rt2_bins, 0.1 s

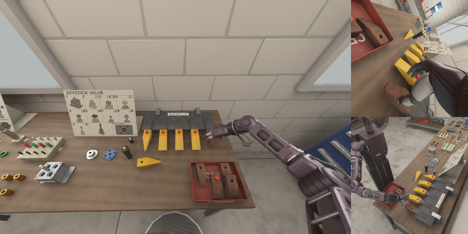R 541 -98 109, 32 9 -94, -26 97 1, 58, tips 12 4 105, 20 74 105, 5 74 105, -8 34 56, -18 33 50. Base. Camera 130 17 650, 68 17 -71, 25 -97 0

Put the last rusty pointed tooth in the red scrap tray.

0 140 130 125 128 128 128 71 128 128 128 128 128 128 128 128 128 128 128 128 128 128 128 128 128 128
